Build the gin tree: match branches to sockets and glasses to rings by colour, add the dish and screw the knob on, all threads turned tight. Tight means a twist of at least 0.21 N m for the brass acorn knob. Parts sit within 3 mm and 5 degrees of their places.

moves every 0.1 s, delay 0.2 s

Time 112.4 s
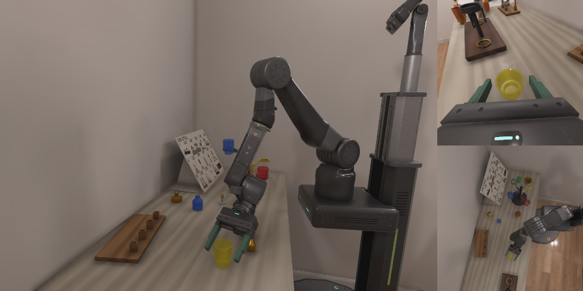C509 R505598407456553428414499551082e542474466

R501499501500500500460
R501499501500500500460
R501499500500500500460
R501500501500500500460
R501499501500500500490
R501499501500500500490
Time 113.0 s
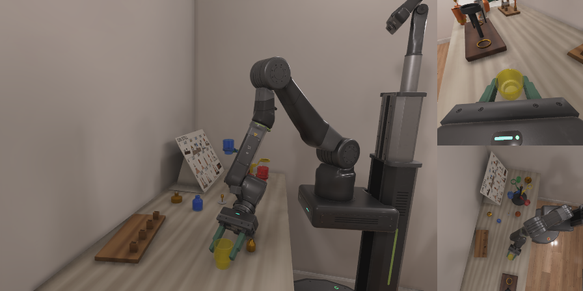C509 R505598407457553427414500551052e542475466

R501499501500500500490
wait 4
R501487505
R503475511500502501500
R507471524500505500500
R510472536500508500500
R511474543499510500500
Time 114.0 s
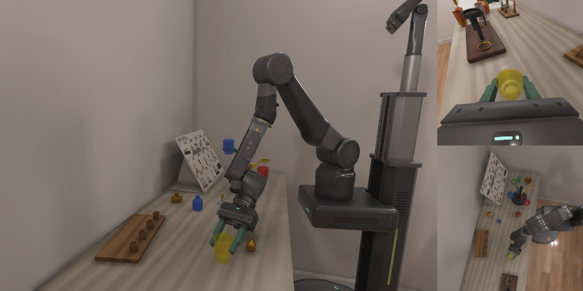C509 R506593410456553428415500552052e546470469

R512477546499510500500
R512479548500510500500
R512480548500511500500
R513481548500511500500
R513481549500511500500
